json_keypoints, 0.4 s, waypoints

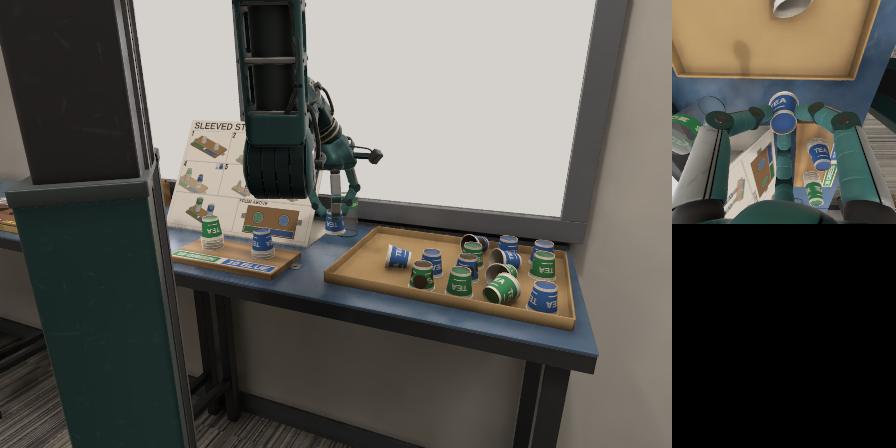R 248 277 104, 1 0 -100, -96 -29 -1, 30, tips 0 -24 152, 20 12 152, -20 11 152. Base. Camera -27 -532 356, 31 90 -31, 94 -33 -1
{"arm": {"points": [245.8, 277.0, 224.2, 271.5, 284.6, 104.6, 223.7, 270.0, 103.9], "thumb": [0.0, -23.7, 152.0], "index": [20.3, 11.7, 151.9], "middle": [-19.7, 11.4, 152.0]}, "base": [0.0, 0.0, 0.000]}

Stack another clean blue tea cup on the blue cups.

{"arm": {"points": [106.6, 306.2, 245.9, 120.7, 316.8, 126.0, 93.0, 295.7, 125.9], "thumb": [0.0, -19.0, 150.3], "index": [14.1, 8.2, 149.4], "middle": [-13.6, 7.9, 149.5]}, "base": [0.2, 0.0, 0.000]}
